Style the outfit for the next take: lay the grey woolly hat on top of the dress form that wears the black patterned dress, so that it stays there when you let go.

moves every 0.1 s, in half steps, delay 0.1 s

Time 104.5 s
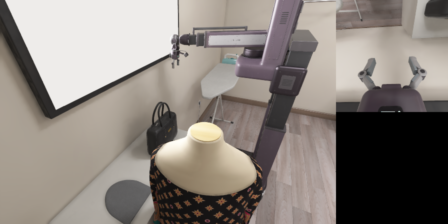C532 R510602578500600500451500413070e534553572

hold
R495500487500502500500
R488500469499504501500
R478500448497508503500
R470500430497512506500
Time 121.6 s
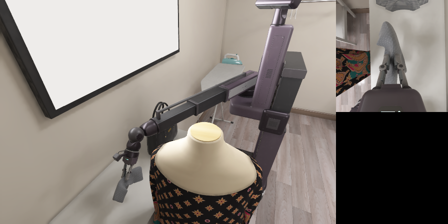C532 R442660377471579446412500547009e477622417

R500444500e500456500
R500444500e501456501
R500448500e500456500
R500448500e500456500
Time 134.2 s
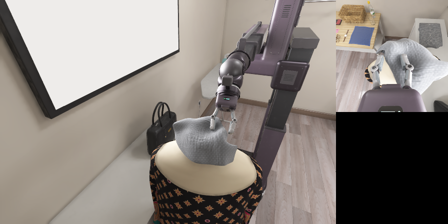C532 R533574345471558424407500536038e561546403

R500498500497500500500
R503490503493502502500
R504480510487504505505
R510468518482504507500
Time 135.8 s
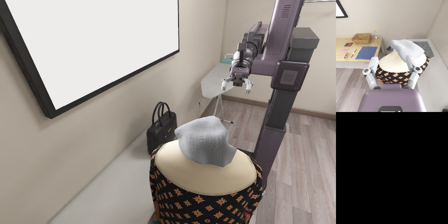C532 R550558373459525412409500542059e582546437

hold
hold
hold
hold
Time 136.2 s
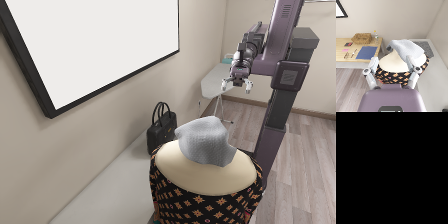C532 R550558373459525412409500542059e582546437

hold
hold
hold
hold
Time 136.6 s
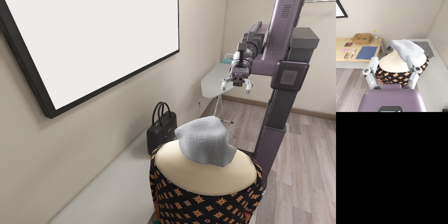C532 R550558373459525412409500542059e582546437

hold
hold
hold
hold
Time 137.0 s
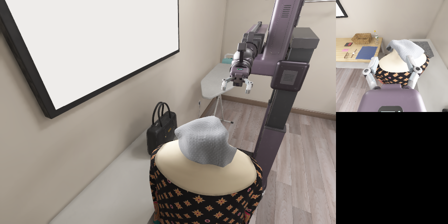C532 R550558373459525412409500542059e582546437

done
